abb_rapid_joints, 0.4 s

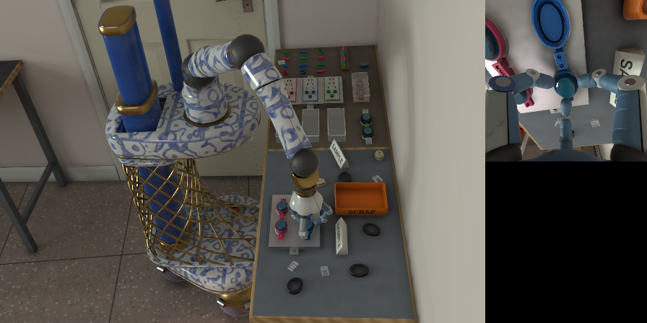R joints 48 51 -5 85 6 44 -14, 398 -414 786, 1 0 -100, 76 -65 0, 38, tips 0 -27 132, 24 13 133, -24 13 133. Torso joints 500. Base. Camera 453 -1505 2035, -14 73 -67, 99 10 -11
MoveAbsJ [47.6,50.9,-5.0,85.3,6.1,44.0,-14.4], vmax, fine, tool0;
g_MoveTo 37.8;
Set_thumb [0.0,-26.7,132.0];
Set_index [23.6,12.7,133.1];
Set_middle [-23.6,13.5,132.8];
Set_torso [499.9];
Set_base [0.0,0.0,0.0];

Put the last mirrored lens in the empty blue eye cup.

MoveAbsJ [45.4,45.8,-5.1,89.3,5.7,45.0,-13.2], vmax, fine, tool0;
g_MoveTo 39.2;
Set_thumb [0.0,-27.8,133.0];
Set_index [23.4,13.1,133.2];
Set_middle [-24.6,13.5,132.8];
